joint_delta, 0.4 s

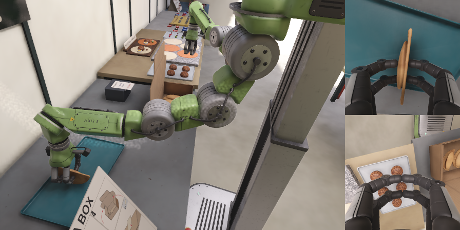R joints 50 10 82 16 66 -149 -76, 404 -545 193, 0 14 -99, 2 99 14, 0, tips 19 -7 130, 18 6 131, -18 6 130, -18 -7 130. L joints 21 19 38 37 39 -116 -54, 572 383 30, 0 0 -100, -32 95 0, 17, tips 19 17 130, 18 -16 129, -18 -15 129, -18 15 129. Torso joints 707. Base. Camera 95 776 697, 23 -78 -58, -94 -32 7

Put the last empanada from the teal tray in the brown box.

R501500500500501500499500t500502500i500498498m500499499r500502499 L464405618561576370603485t500498500i500503499m500502499r500498500 B500500500
